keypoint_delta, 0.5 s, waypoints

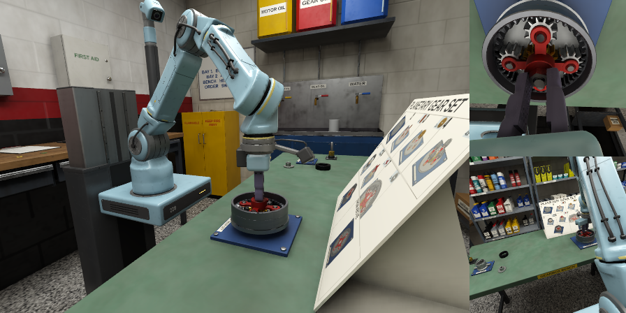R 45 171 460, 0 100 1, -17 1 -98, 18. Camera 256, -1 20 98, 100 3 0

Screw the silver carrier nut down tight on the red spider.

R493501506513501468489500528
